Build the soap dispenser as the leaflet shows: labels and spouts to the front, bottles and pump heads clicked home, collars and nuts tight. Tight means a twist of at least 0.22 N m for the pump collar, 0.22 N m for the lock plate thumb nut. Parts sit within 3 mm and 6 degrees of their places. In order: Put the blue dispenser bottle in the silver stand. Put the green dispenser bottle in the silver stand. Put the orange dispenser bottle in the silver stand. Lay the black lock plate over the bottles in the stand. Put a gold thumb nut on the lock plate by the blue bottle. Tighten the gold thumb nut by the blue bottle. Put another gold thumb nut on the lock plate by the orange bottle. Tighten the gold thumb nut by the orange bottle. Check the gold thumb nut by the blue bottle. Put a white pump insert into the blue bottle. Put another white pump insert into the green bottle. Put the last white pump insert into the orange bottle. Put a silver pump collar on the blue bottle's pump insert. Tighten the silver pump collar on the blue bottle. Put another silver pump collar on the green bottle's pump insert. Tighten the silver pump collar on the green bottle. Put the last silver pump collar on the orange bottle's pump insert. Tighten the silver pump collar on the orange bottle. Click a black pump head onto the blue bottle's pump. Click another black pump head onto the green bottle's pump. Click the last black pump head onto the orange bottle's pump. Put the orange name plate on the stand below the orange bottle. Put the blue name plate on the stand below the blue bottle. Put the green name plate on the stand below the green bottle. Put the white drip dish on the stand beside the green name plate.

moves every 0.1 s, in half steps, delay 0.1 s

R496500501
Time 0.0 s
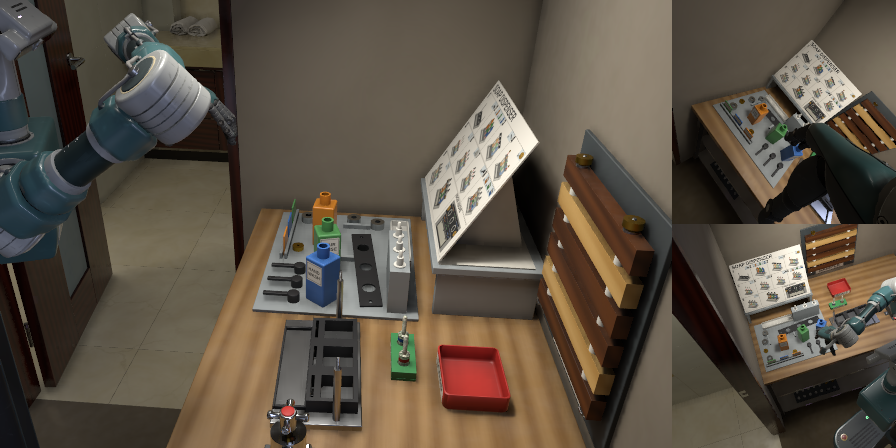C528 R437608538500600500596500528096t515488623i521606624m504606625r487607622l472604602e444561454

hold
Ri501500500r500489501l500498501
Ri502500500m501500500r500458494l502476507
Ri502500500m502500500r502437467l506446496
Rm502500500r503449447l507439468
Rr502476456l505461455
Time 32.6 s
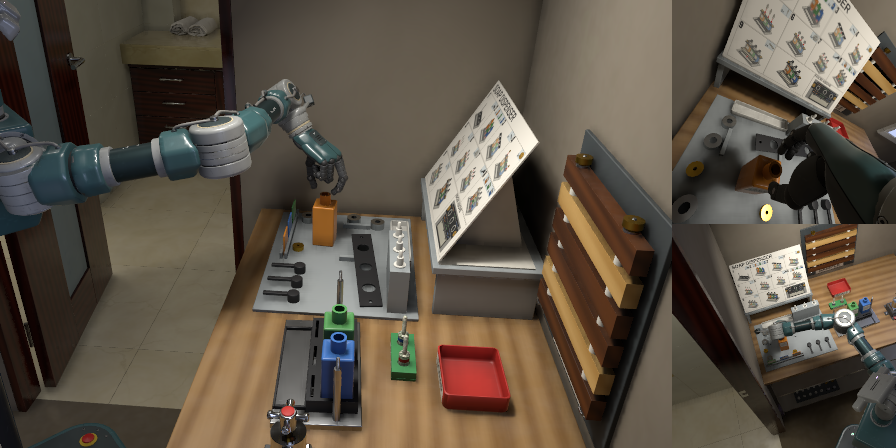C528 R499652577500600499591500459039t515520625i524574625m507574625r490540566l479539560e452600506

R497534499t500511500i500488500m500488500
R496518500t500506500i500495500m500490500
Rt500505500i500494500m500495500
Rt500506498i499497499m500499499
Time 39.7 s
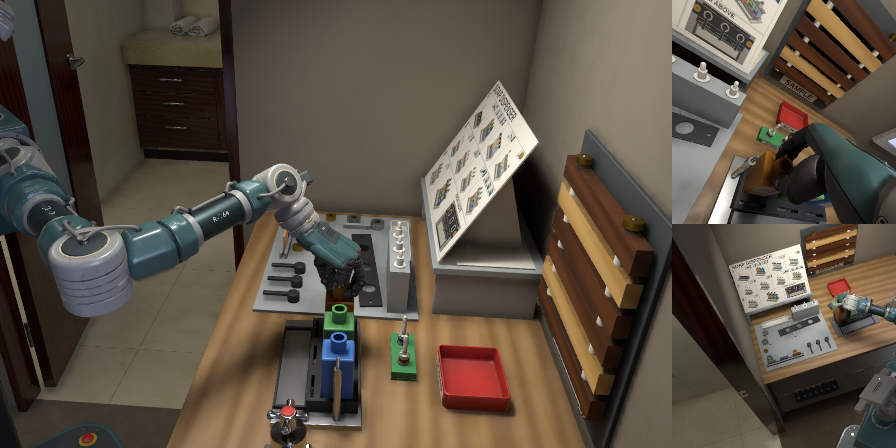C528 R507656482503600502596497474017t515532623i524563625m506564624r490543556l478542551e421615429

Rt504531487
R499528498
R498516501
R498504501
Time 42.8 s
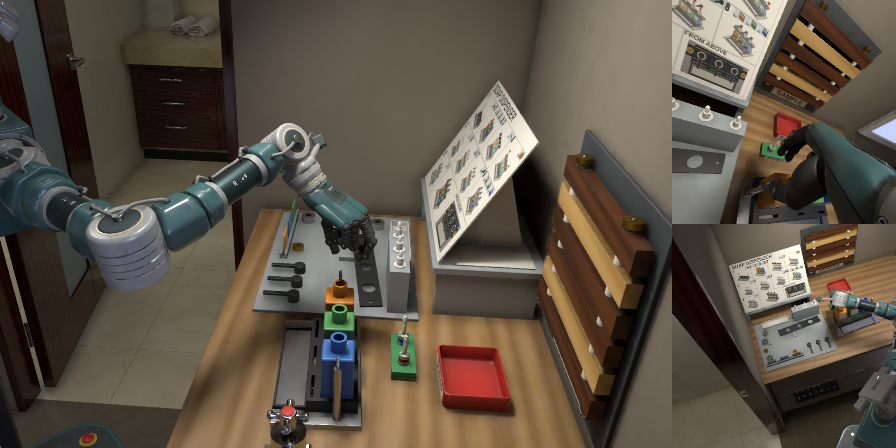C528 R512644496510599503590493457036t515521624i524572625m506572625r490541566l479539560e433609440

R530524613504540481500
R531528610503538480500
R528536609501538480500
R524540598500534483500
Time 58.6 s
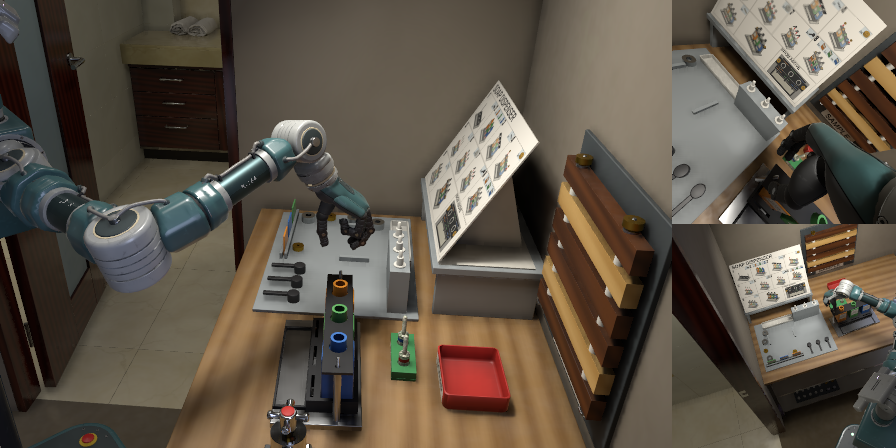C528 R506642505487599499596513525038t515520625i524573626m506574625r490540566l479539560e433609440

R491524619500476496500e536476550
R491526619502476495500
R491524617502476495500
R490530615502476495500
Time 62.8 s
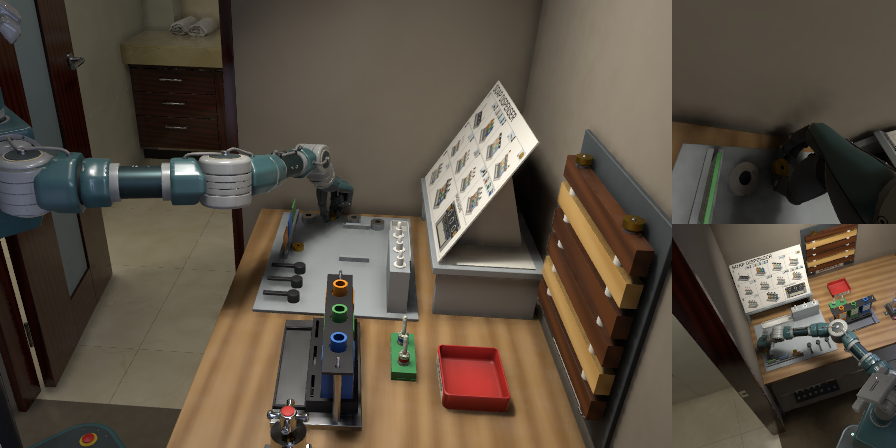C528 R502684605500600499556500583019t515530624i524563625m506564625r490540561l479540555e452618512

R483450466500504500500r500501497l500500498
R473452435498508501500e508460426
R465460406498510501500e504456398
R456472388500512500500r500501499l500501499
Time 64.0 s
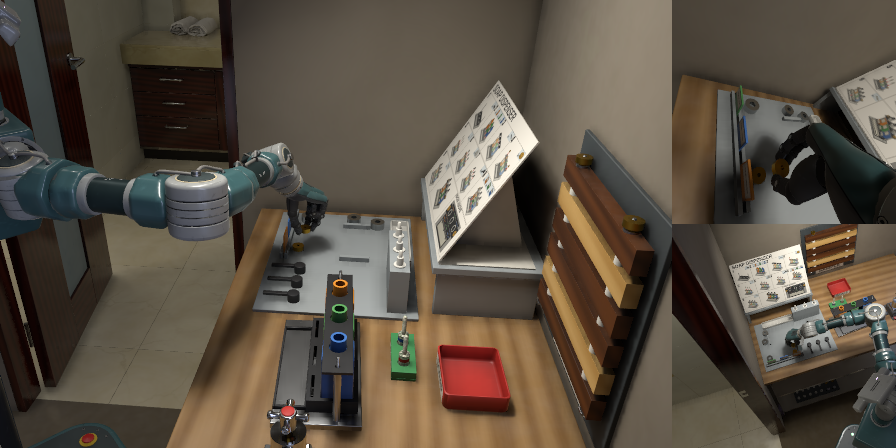C528 R487671565500600499569500573019t515530624i524563625m506564625r490542556l478542551e449608468

R497498499e500494500
R497492499e500488500
R497482499e500482500
R496474501e500476500
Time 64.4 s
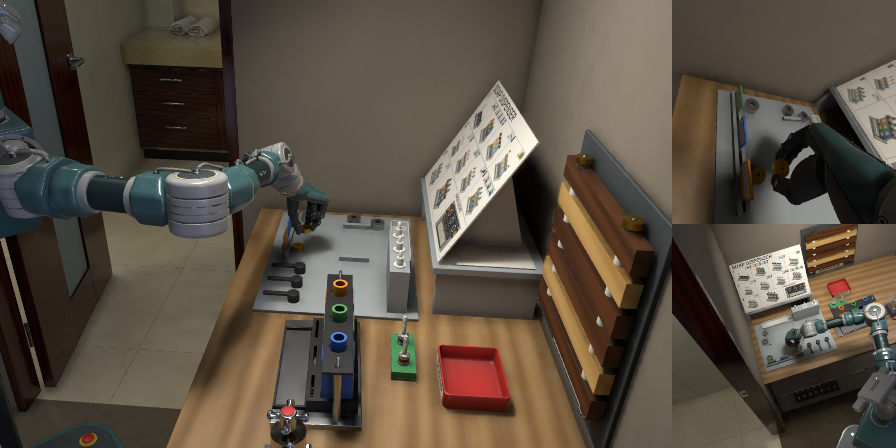C528 R487671565500600499568501573019t515530624i524563625m506564625r490542556l478542551e449607468

R496464501e500468500
R496454501e500462500
R497450499e499460498
R497456499e499462498
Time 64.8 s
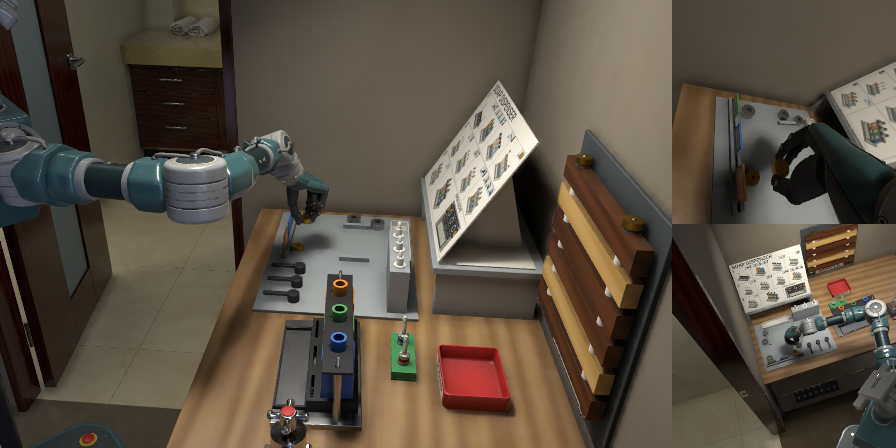C528 R487662565500600499568501573019t515530624i524563625m506564625r490542556l478542551e449598468

R496462500e500466500
R496466501e500468500
R496466501t500518494m500490496r500501500e500468500
R498466501e500468500
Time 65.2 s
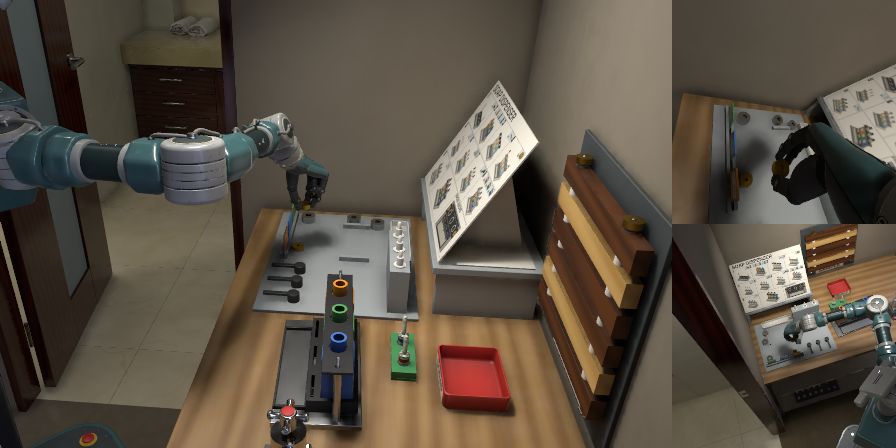C528 R487654565500600499568501573019t515530624i524563625m506564625r490542556l478542551e449590468

R498464501e500468500
R496466500e500470500
R496468500e501470497
R498462501e501464497
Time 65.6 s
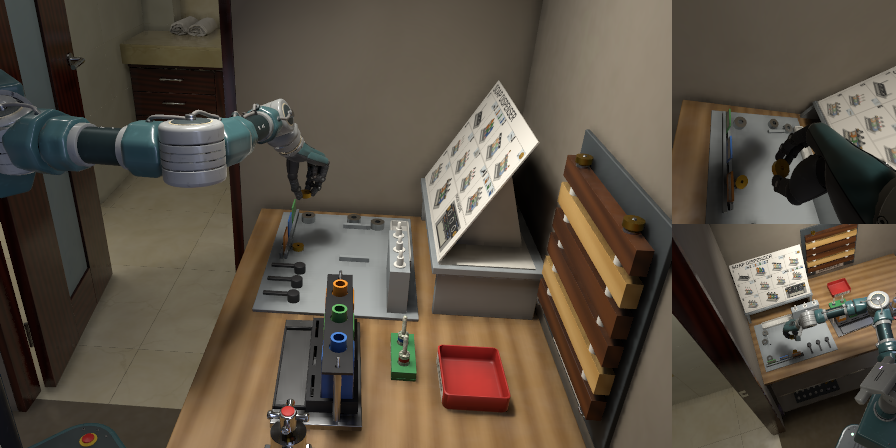C528 R487648565500600499568501573019t514530624i524563625m506564625r490543556l478542551e449585468

R498458501e500458500
R496460501e500462500
R496462500e500466500
R496464500e500466500
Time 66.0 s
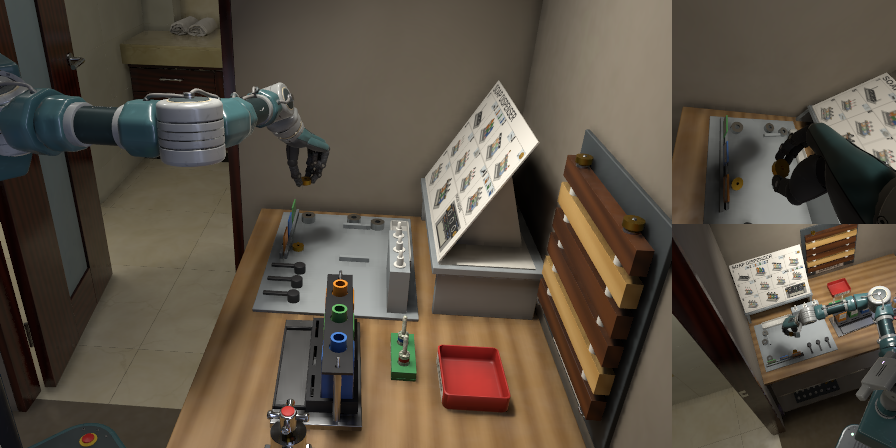C528 R487639565500600499568501573019t514530624i524563625m506564625r490543556l478542551e449577468

R496464500e500466500
R496462501e500466500
R496464501e500468500
R497468499e500470500
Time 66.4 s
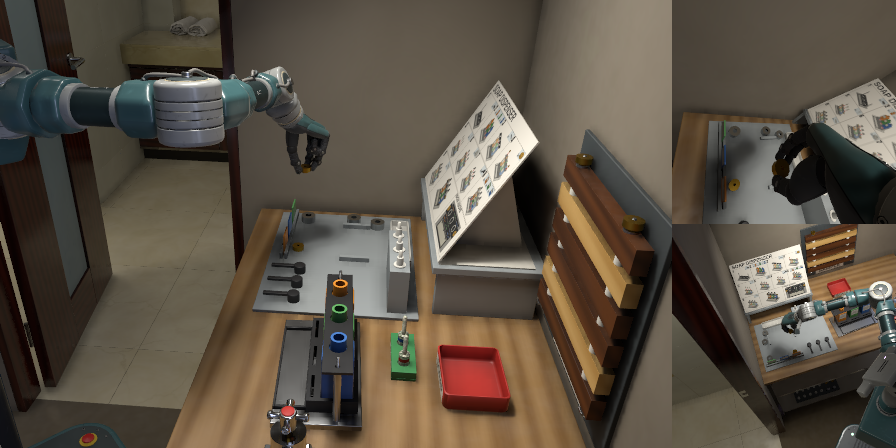C528 R487631565500600499568501573019t514530624i524563625m506564625r490543556l478542551e449567468

R497470499e500470500
R498466501e500470500
R496468501e502472499
R496468501e502466499
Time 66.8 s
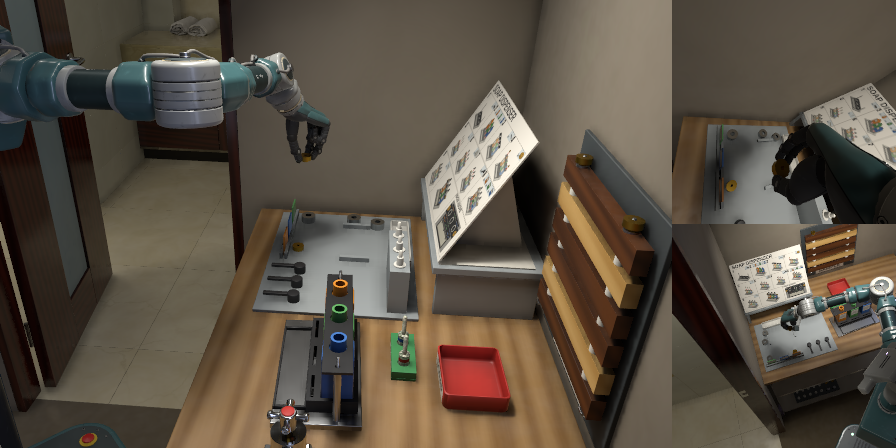C528 R487625565500600499568501573019t514530624i524563625m506564625r490543556l478542551e449562468

R496474500e501464502
R496480500t502518494e500476500
hold
hold
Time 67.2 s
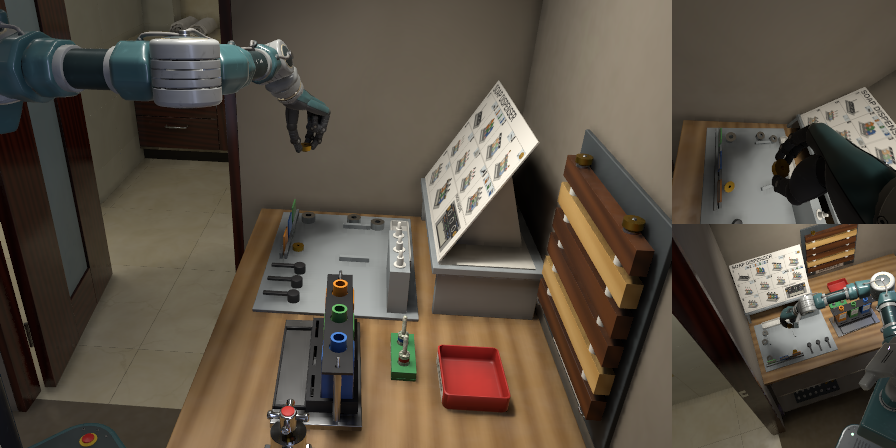C528 R487619565500600499568501573019t514530624i524563625m506564625r490543556l478542551e449555468

hold
hold
hold
hold
B500496498
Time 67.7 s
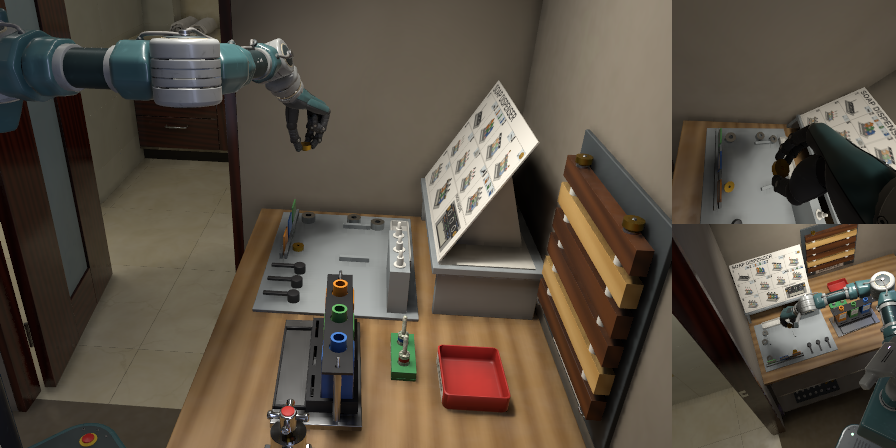C528 R487620565500600499568501573019t514530624i524563625m506564625r490543556l478542551e449556468

B500490494
B500482490
B499475486
B499469483
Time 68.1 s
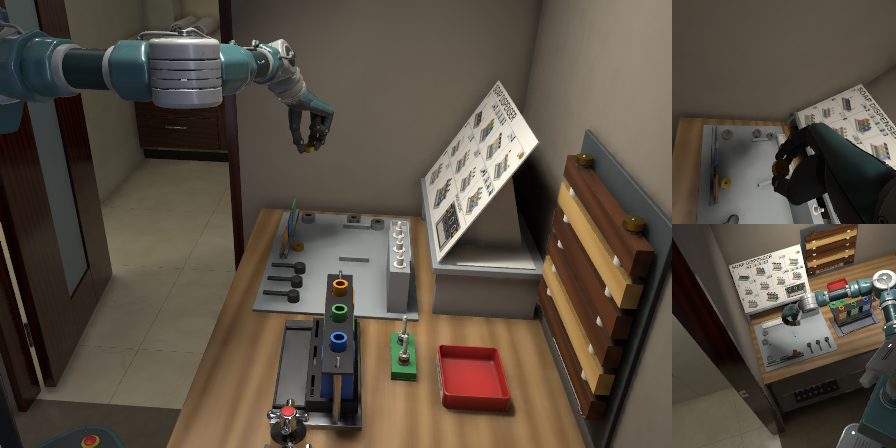C528 R490619560500600499570501572019t514530624i524563625m506564625r490543556l478542551e450556463

R497498499 B499464479
B499460477
Rt503518495 B499457475
B498455474
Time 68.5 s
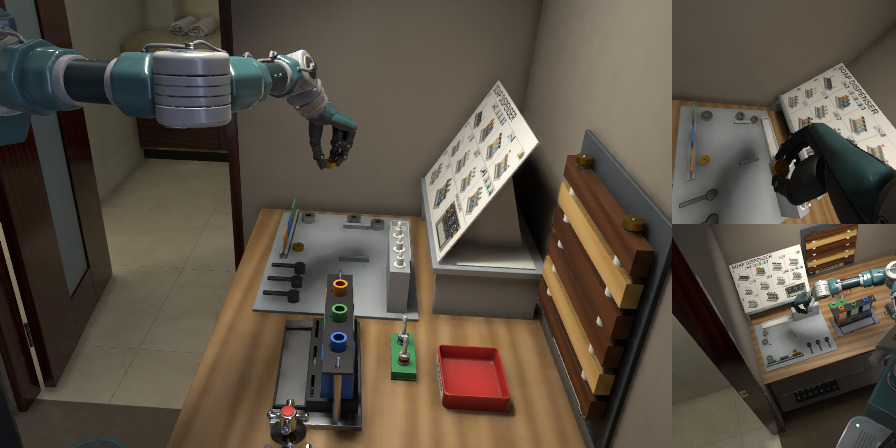C528 R504620535500600499574501567019t514530624i524563625m506564625r490543556l478542551e458556438

B498454473
B498453473
B498454474
B498456475
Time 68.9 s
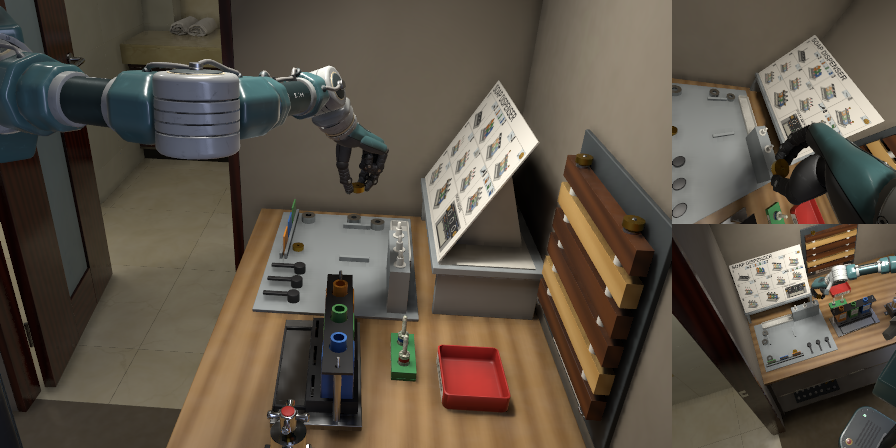C528 R515619508500600499579501561019t515529624i524563625m506564625r490543556l478542551e462556418

B499460477
B499464479
B499469482
B499475485
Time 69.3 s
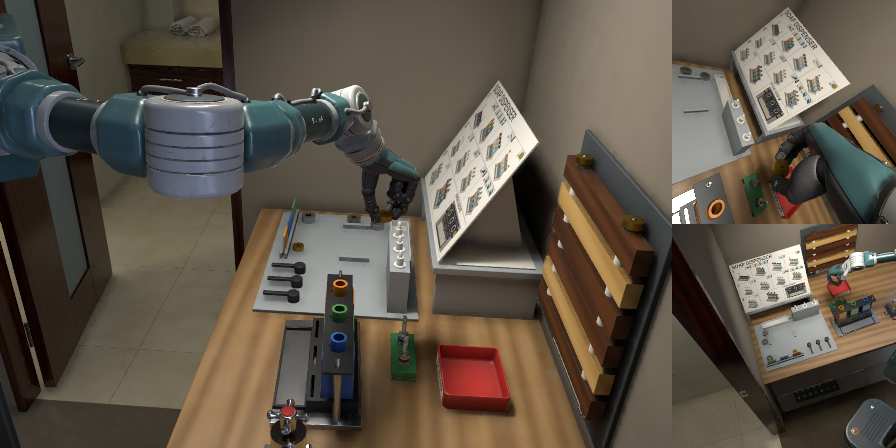C528 R526620478499600499584501555019t515529624i524563625m506564625r490543556l478542551e466556391

B500481489
B500488493
hold
hold
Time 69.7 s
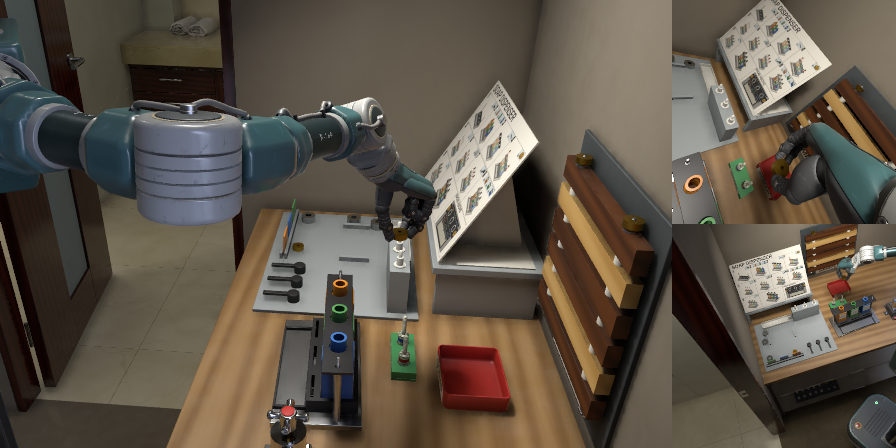C528 R529619467500600499585501553019t515529624i524563625m506564625r490543556l478542551e467556384

hold
hold
hold
hold
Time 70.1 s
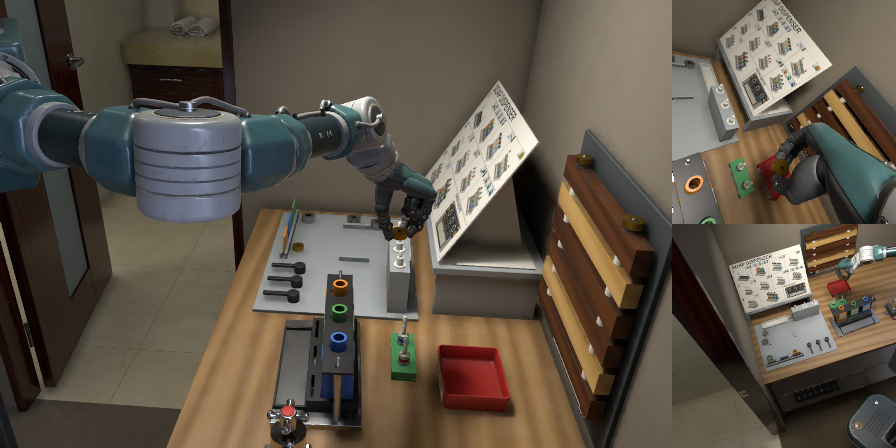C528 R529619468500600499585501553019t515529624i524563625m506564625r490543556l478542551e467556384

hold
hold
hold
R483508483500486500500t501518494m499491497
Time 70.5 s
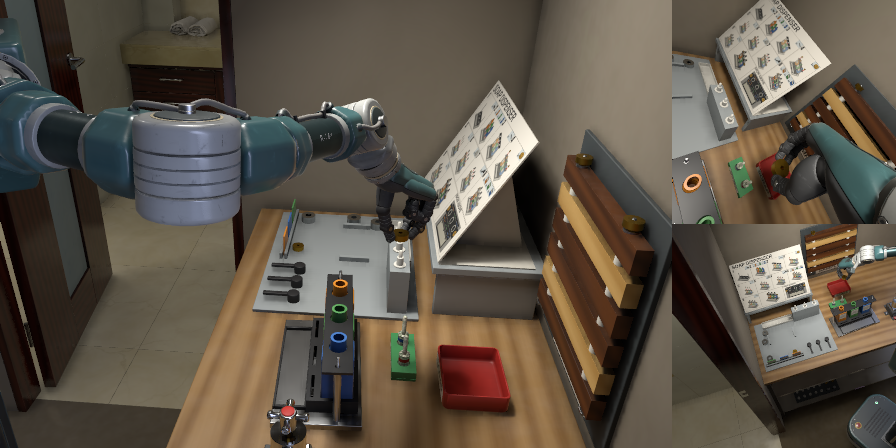C528 R529619467499600499585501552019t515529624i524563625m506564625r490543556l478542551e467556383

R471516464500470500500
R468520456500460500500
R471518462500458500500
R475516469500458500500
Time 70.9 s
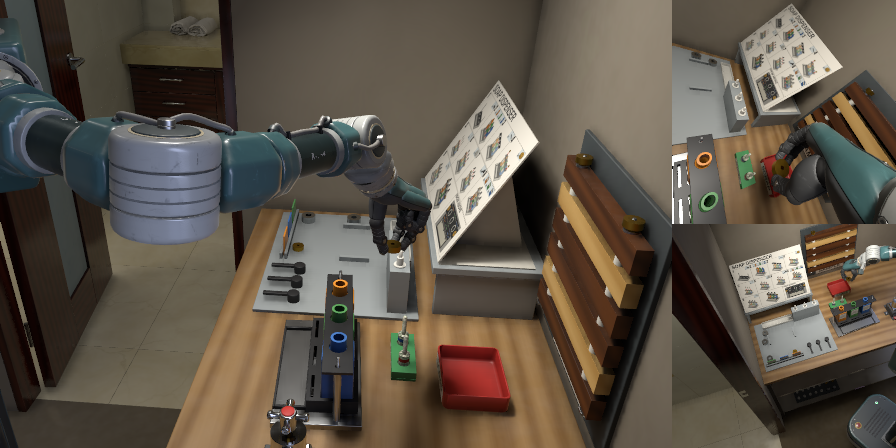C528 R524623460499600499571501570019t515530624i524563625m505564626r490543556l478542551e461558375

R477514474500456500500
R479514478500456500500
R481514477500454500500
R481514477500452500500
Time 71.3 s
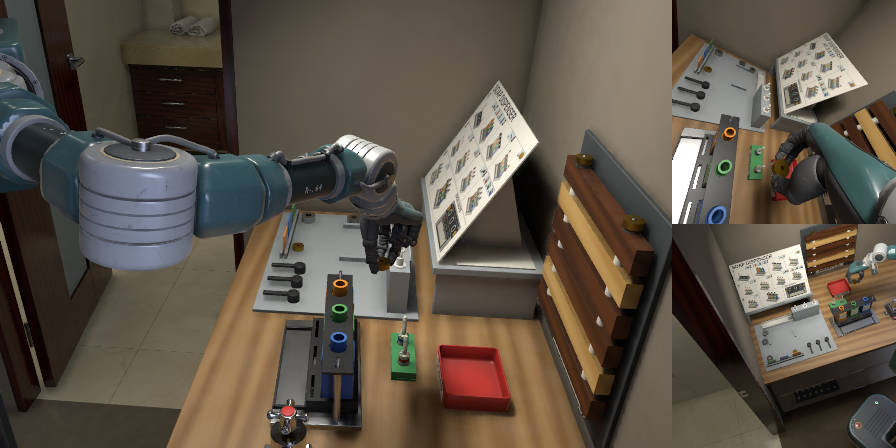C528 R521626455499600499549501587019t515530624i524563625m505564626r490543556l478542551e458560372

R481514477500450500500
R481516477500446500500
R481516477500440500500e513504512
R479516478500432500500
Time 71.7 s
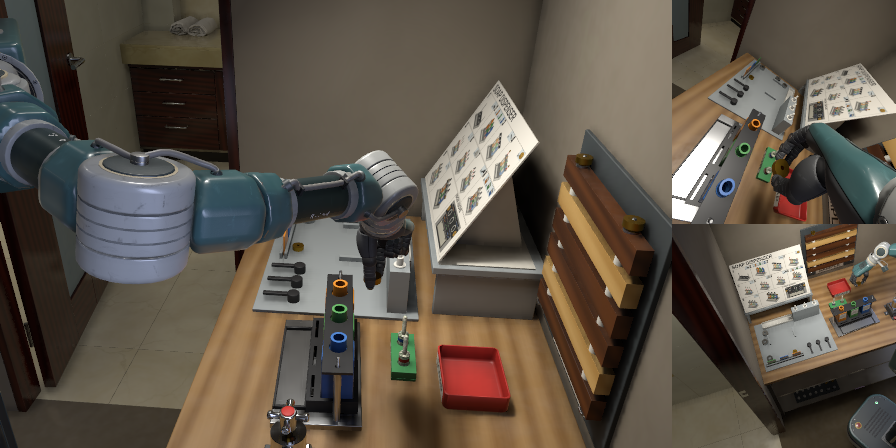C528 R517630449499600499513501599019t515530624i524563625m505564626r490543556l478542551e458563372

R481516477499426498500
R478520476500422500500
R479520474500418500500
R479520474500416500500e532508544
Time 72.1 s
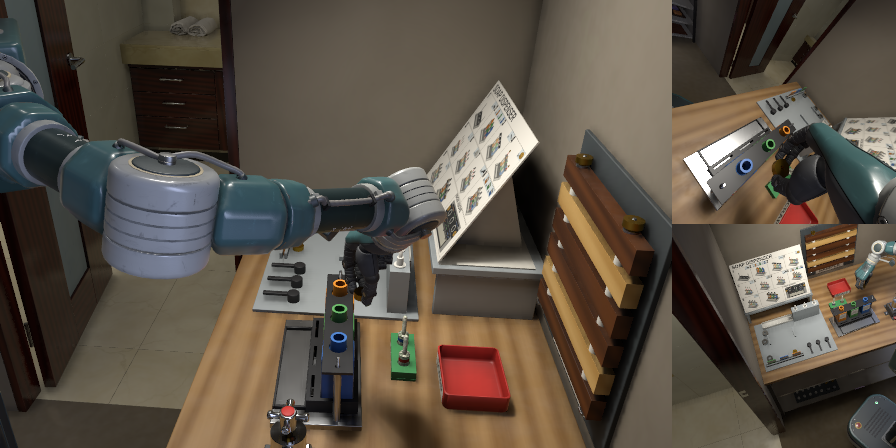C528 R513634444499600499461500592019t515530624i524563625m505564626r490543556l478542551e462565377

R481518477499416498500t500518494i499490496e536504549
R481516479497416499500
R481518477497414499500
R481520477498414501500
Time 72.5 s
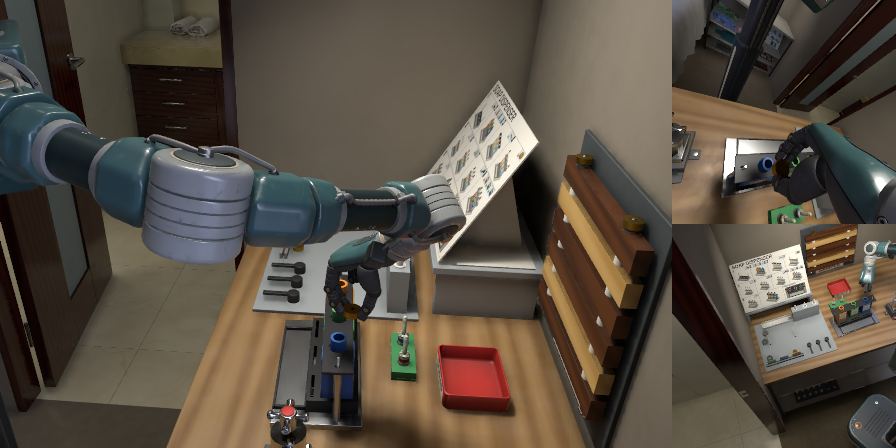C528 R510638439499600500414500551019t514530624i524562624m505564626r490543556l478542551e469566386

R483520479498416501500e518500536
R484520480497416499500
R485522482499420498500t503518495i498492498
R487532488500442500500
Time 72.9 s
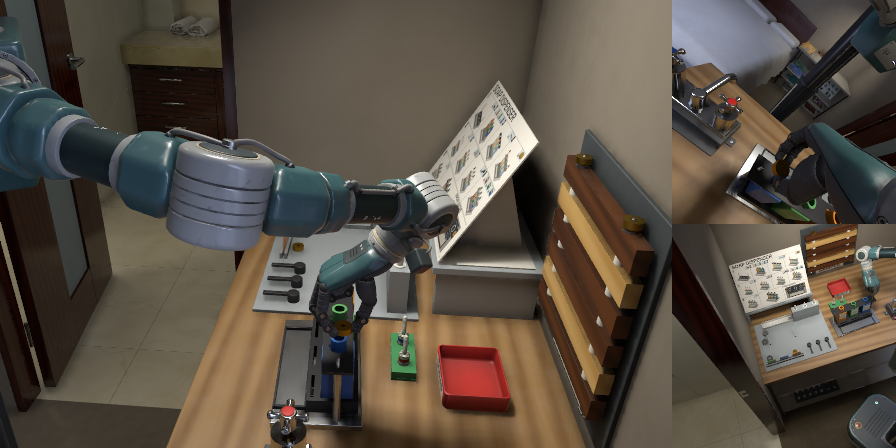C528 R507642434499600499400499491019t513530624i524562624m505564626r490543556l478542551e472567392

R491538493498466501500
R495526498497484499500
R498506501499496498500
R496498501
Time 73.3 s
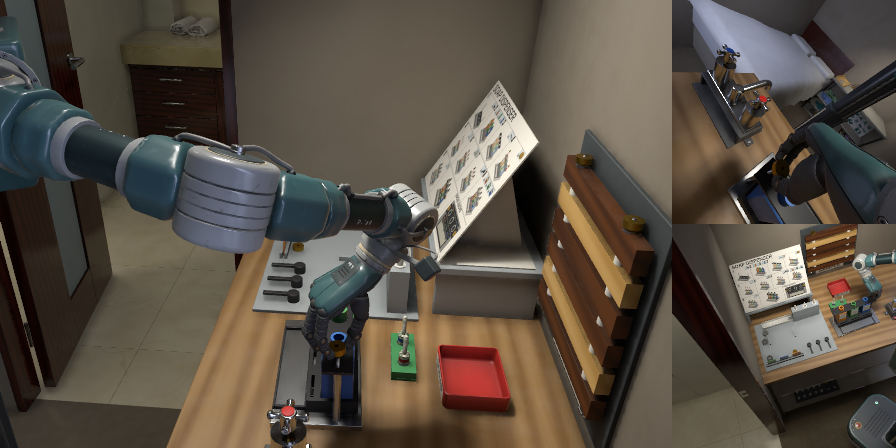C528 R505649432499600499408499461019t514530624i524562625m505564626r490543556l478542551e473570395

hold
hold
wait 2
R497498503
hold
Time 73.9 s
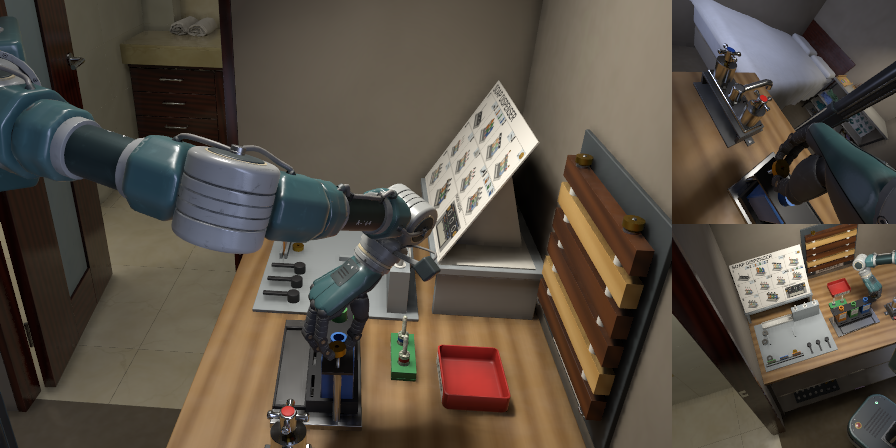C528 R505649432499600499408499461019t514530624i524562625m505564626r490543556l478542551e473570394

hold
hold
R499502496503500501500
R500508494505500502500
R500510496
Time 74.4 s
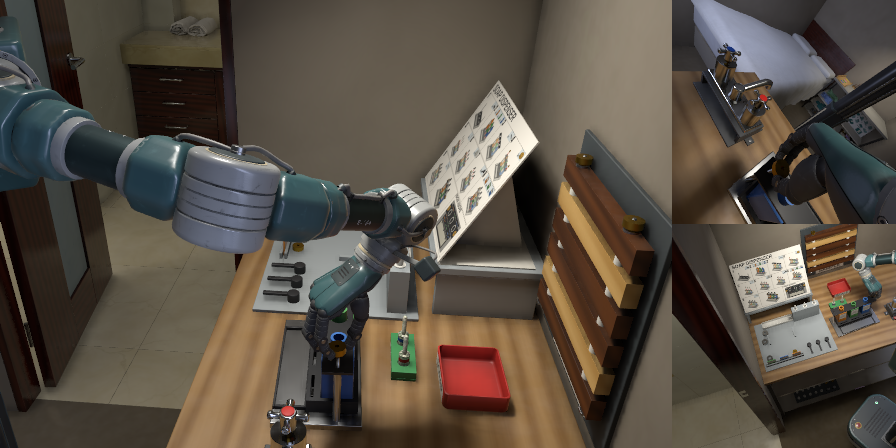C528 R505650431499600500408499461019t514530624i524562625m505564626r490543556l478542551e473570394

R497508499
R496504501t504518495i498491497
hold
hold
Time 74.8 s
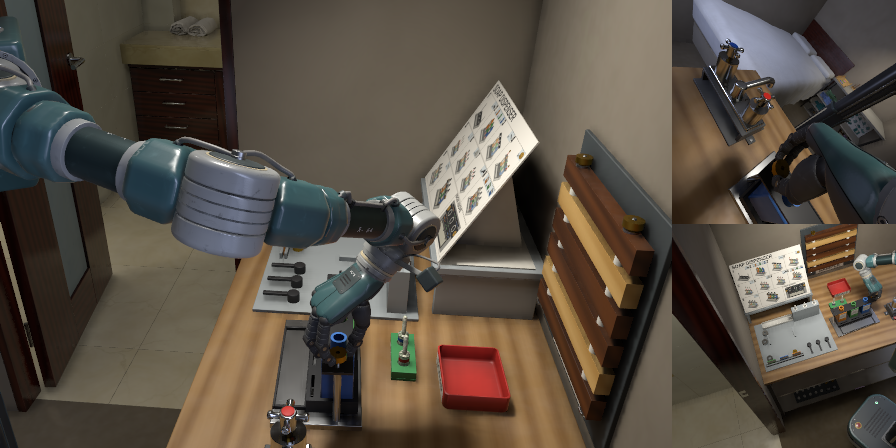C528 R505652431498600501408499461019t514530624i524562625m505564626r490543556l478542551e473571394

R496508501
R496516501500508500500t501516495m501492497
R497512503497546499500t500514496i499492497m501493497e499506498
R497502503495588498500e490504478
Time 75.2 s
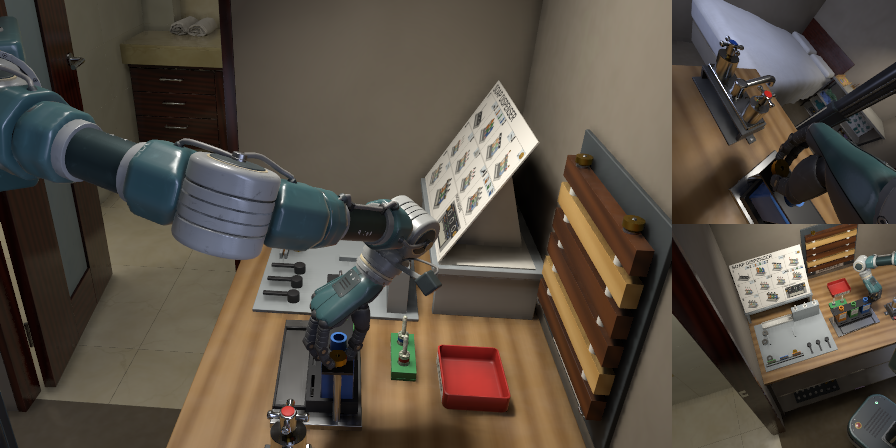C528 R505654431498600501407499463019t516529624i523562625m506564626r490543556l478542551e473572395

R497500503497608499500t501517495i499491497
R496500501500612500500t501514496i499493498m499493497
R496500501500614500500t501505499i499498499m500498499e457496433
R496500501502606499500t501499500i500501500m500501500
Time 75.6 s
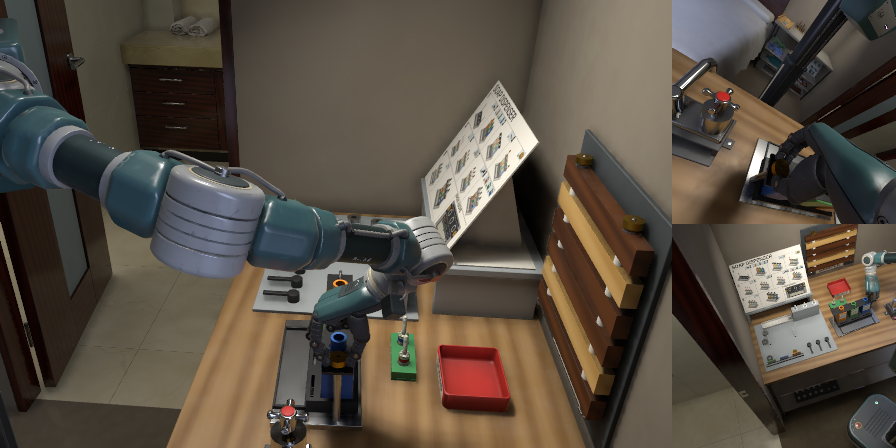C528 R505654431499600499410500543019t514529624i524562624m506564625r490543556l478542551e466572383

R498500501502568499500t501499500i500502500
Rt501498500i500502500m500502500
R499498503500504500500t500497500i500503500m500502500
R499498503500492500500t500494500i500506500m500506500r500499501l500499501
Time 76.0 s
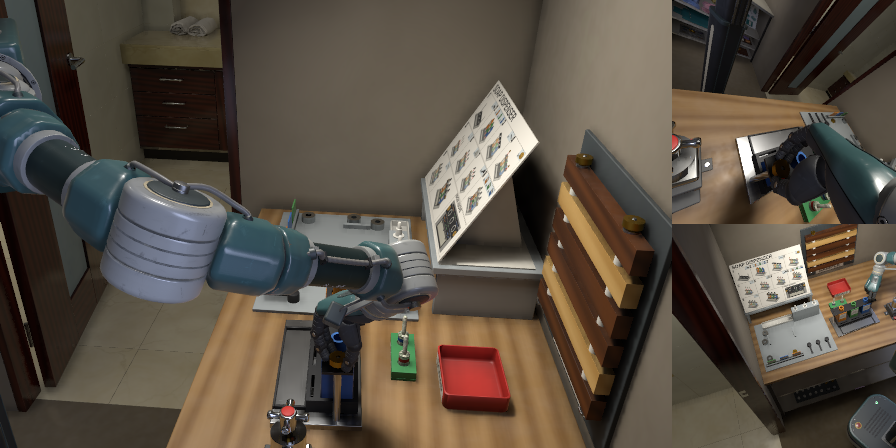C528 R505654431499600500434500575023t515527624i524565625m507567626r490543556l478542551e462571377

R496498501499454498500t500495500i500507501m500505500r500500503
R496498500499412498500t500497500i500505501m500503500r500499504l501498505e542502559
R497496503500392500500i500501501r500497505l501499504
R498496505500386500500t500505500i500497500m500496500r500498508l501499507
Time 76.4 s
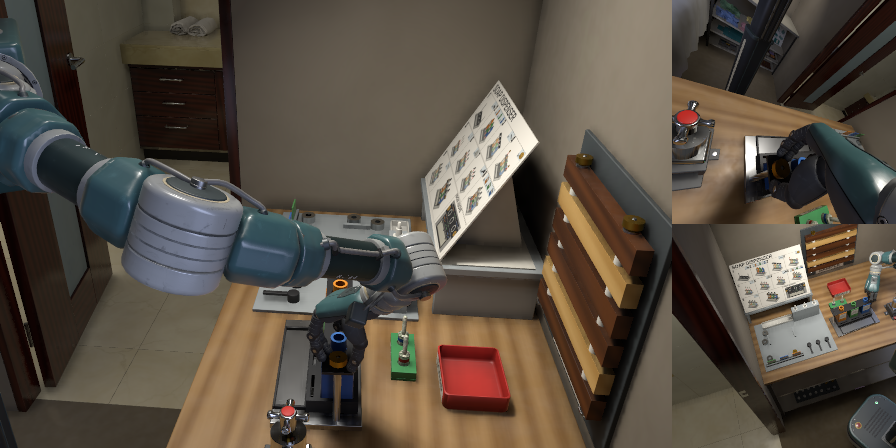C528 R505654431500600500409500541035t515522624i524572625m507572626r490542559l478540554e469572387

R497498503498386501500t500506500i500494500m500494500r500499506e531498559
R496498500498394501500t500506500i500494500m500494500
R496496500498434501500t500505500i500494500m500494500
R496498500498476501500t500504500i500495500m500495500
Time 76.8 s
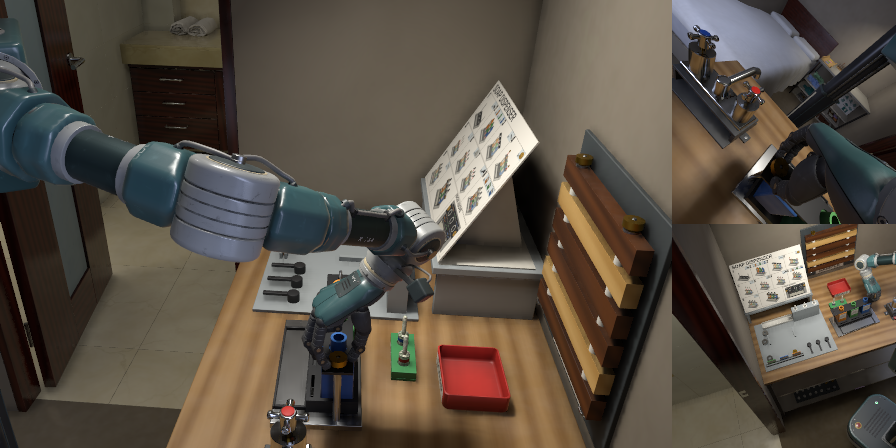C528 R505654432499600500406499465024t515527625i524566626m507566626r490540566l479539559e473571395

Rt501507498i499496499m499497498r500500499
R498498501500506500500t501516495i499493497m499494496r500500497l500500497
R498500501500546500500t502522492i498490496m499491495
R496498500500588500500r500500497l501500497e485504471
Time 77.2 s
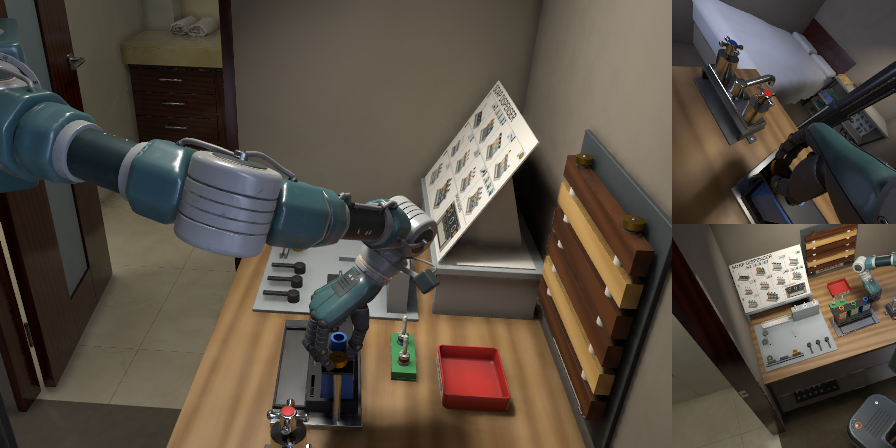C528 R505654432499600500407499463020t515529624i524565626m506564625r490540565l479539559e474572395

R496498500500608500500t503521493i498488497m500490497r500500497l501501498
R496498500500614500500t503516495i499491498m500493498r500500498
R496498500500614500500t501505499i500497499m500498499r500500501l500500501e457498433
R496498500500606500500t501500500i500501500m500501500
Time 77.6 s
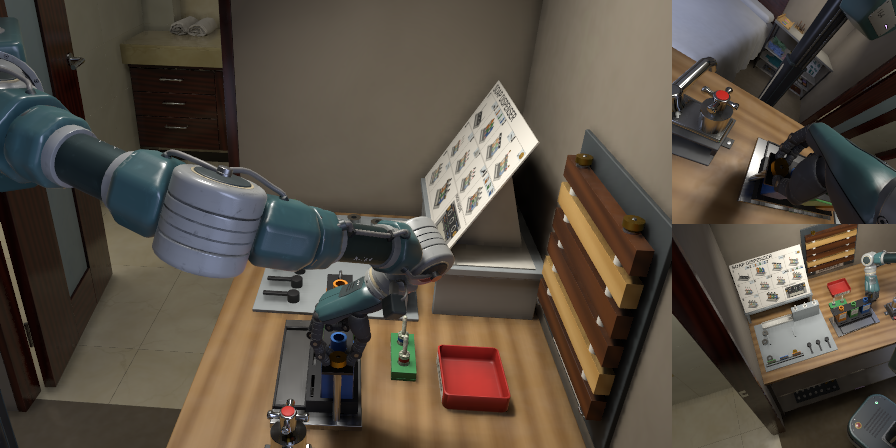C528 R505654432499600499410500544019t513530624i524564625m506563625r490540561l479540555e466572383

R496496500500566500500t501499500i500502500m500501500
R496498500502524499500t501499500i500503500m500502500
Rt501498500i500503500
R496498501500494500500t501496500i500504500m500504500r500500501
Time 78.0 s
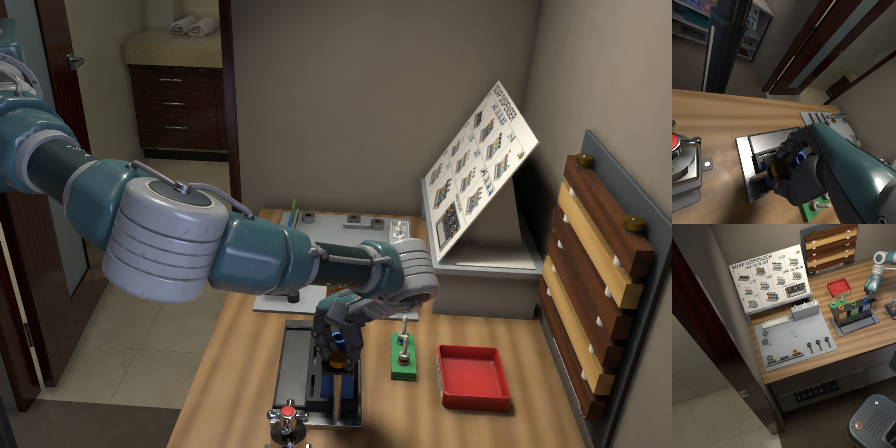C528 R505654431499600500434500575024t513527624i524566625m506566625r490540563l479540557e462571377

R496498501499454498500t501495500i500504500m500505500r500500502l500500501
R497498503499412498500t501496500l500500502e545506562
R498500505500392500500t501498500r500500502
R500498504500386500500t501504500i500497500m500498500l500499502
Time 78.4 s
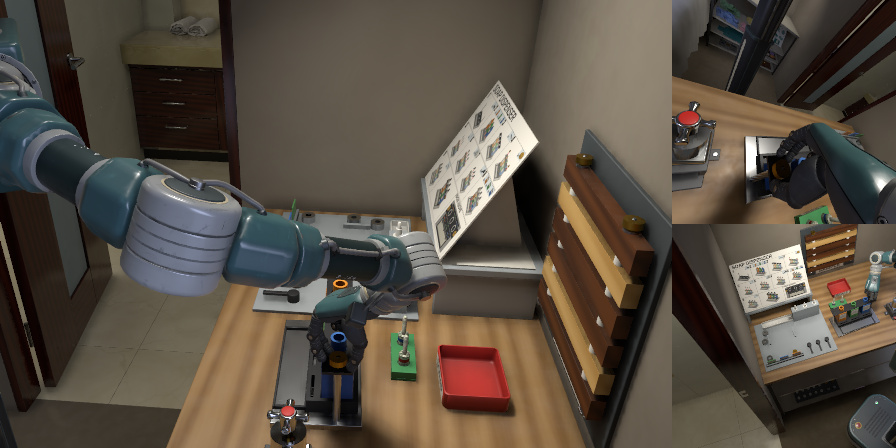C528 R505654431500600500414500550033t514523624i524571625m506570625r490540565l478540558e466572383

R496498501500386500500t501505500i500495500m500496500e533496560
R496496501498394501500t500505500
R496496501497434499500t500504500i500495500m500496500
R496498501498476501500t500504500i500495500m500496500
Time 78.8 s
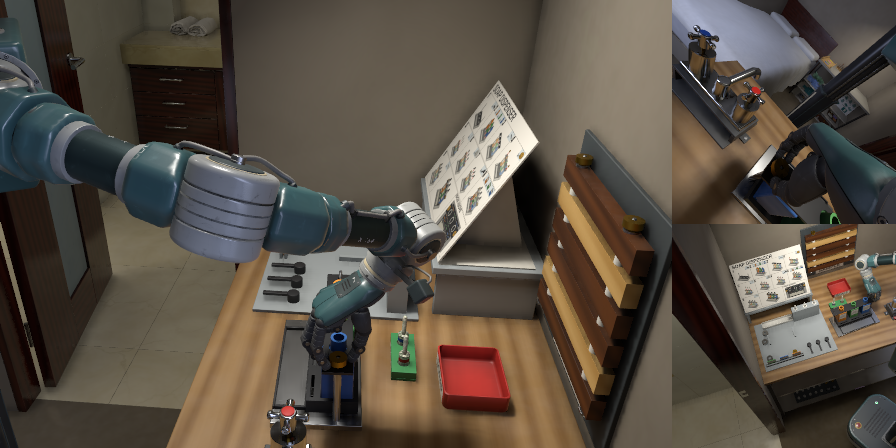C528 R505654432499600500406499465025t515527624i524567625m506567625r490540566l478539560e473571395

Rt500504500i499500500m500496500
R498500501500508500500t500503499i499498499m501500500
R496500501499546498500t501512496i499493498m500496498r500500498l501501498
R496500500499588498500t502515495i499490497m500494497r500500497e484506470
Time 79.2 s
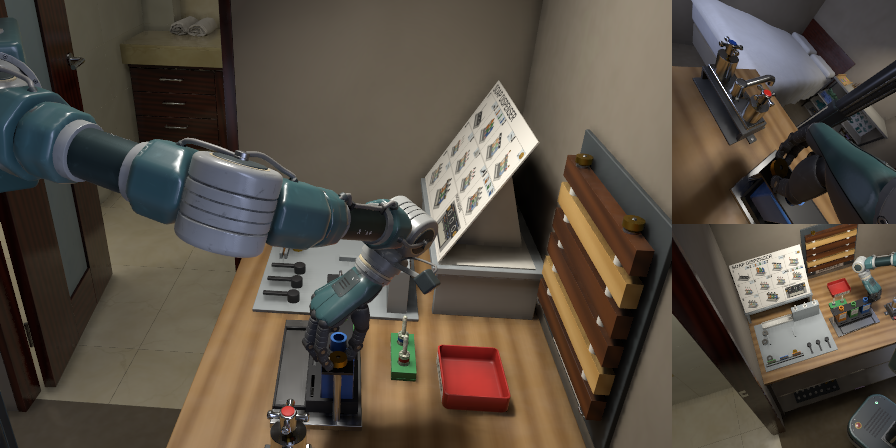C528 R505654432499600500407499463022t515529625i524566626m506565625r490540566l478539560e474572396

R497498499500608500500l501501497
R497498497500612500500t503511497i499494498m500497499
R495498498502614499500t502503500i499498500m500499500r500500501l500500501e459496432
R496496500502606499500t501499500i500501500m500501500
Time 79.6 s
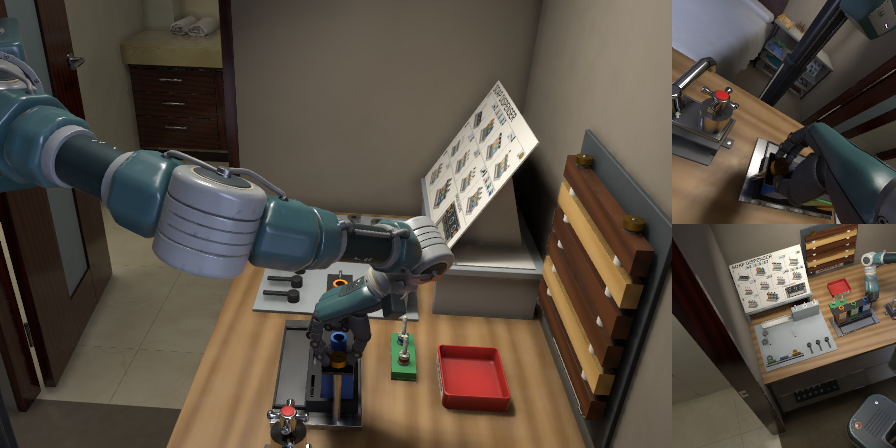C528 R505654432499600499406500534019t512530623i524564625m506563624r490540563l479540557e469573386

R496496500502566499500t501498500i500502500m500502500
R496498500500526500500t502498500i500503500m500502500
Rt502498500i500503500m500502500
R497498503500492500500t501496500i500504500m500503500
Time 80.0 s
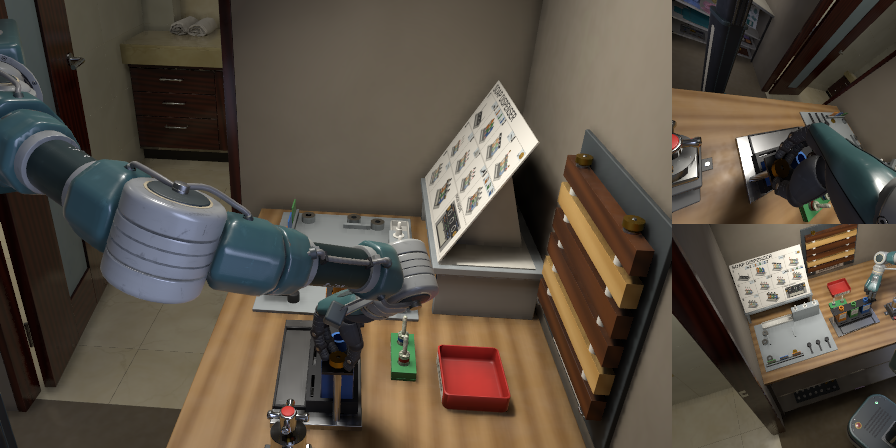C528 R505654431499600499435500576025t513527624i524567625m506566625r490540564l479540558e462571377

R497498503502452499500
R496500501501412497500i500503500m500502500r500500501e544508560
R497500503500392500500t501499500m500502500l500499501
R500498504498386501500t502502501i499497500m500498501r500500501
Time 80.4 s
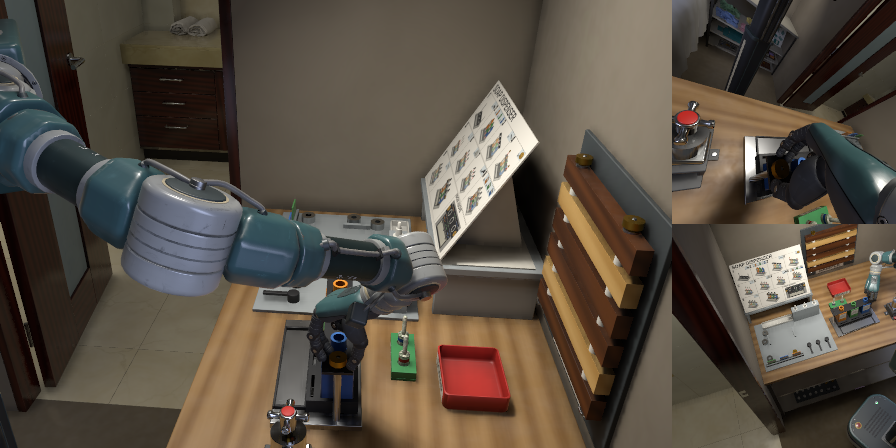C528 R505654431500600500414500550031t513524624i524570625m506569625r490540565l479540558e466572383

R497496503498386501500t502504501i499495500m500496501r500500501e531496559
R496496501497394499500
R496496500500434500500t500505500i500495500m500494500
R496498500500476500500t500501500i500499500m500499500
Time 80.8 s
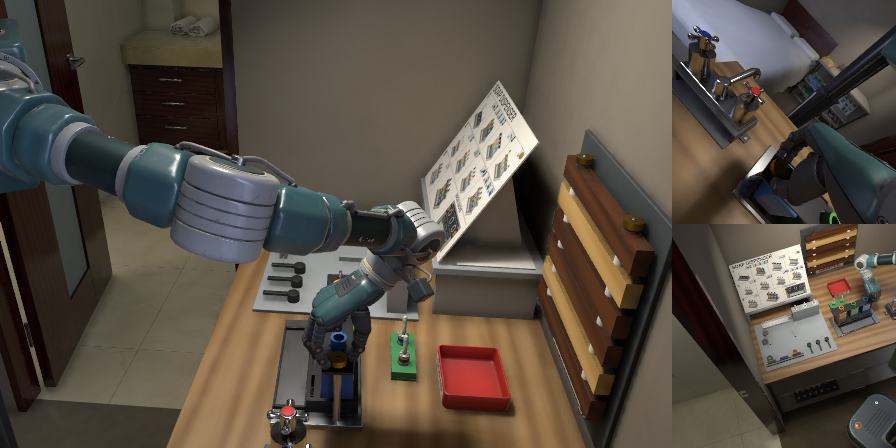C528 R505654432500600500404500471025t515527625i524567625m506566626r490540566l478539559e473572394

Rt500507498i500497499m500497498r500500499
Rt502516495i499494498m500494497r500500497l501501498
R498500501498508501500t503523492i499490497m500490496
R496498501498546501500r500500497l501501497
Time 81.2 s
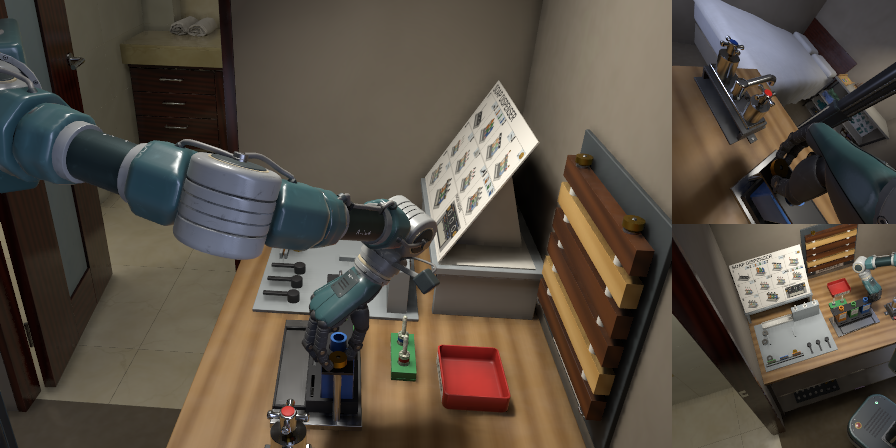C528 R505654432500600500408499462020t515530624i524565625m506564625r490540564l479539558e473572395

R496498500500588500500i498489497m500489496r500500497e485504471
R496498500502608499500r500500497l500500498
R496498500502614499500t502516495i498492498m499493497
R496498500500614500500t501506498i500497499m500498499r500500501l500500501e455496432
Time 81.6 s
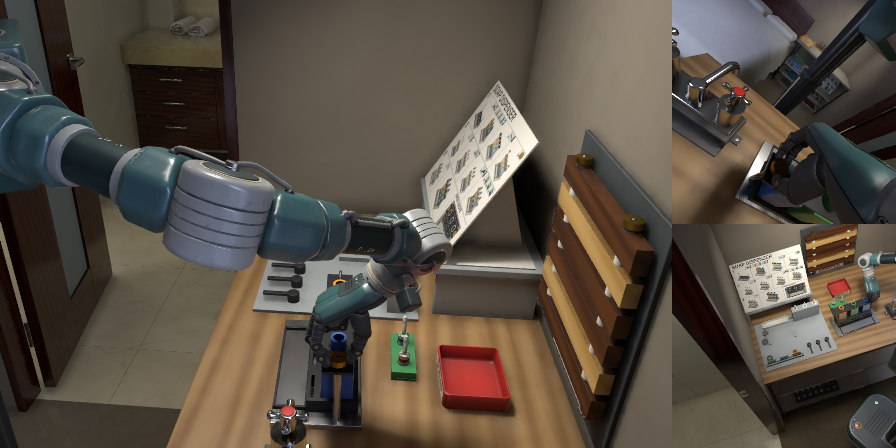C528 R505654432499600499401499514019t514530624i524565625m507563625r490540561l479540556e471573390

R496498500500606500500t501500500i501501500m500501500
R496498500500566500500t502499500i501502500m500501500
R496498501502524499500t502499500i500503500m500502500
Rt501498500i500503500m500502500
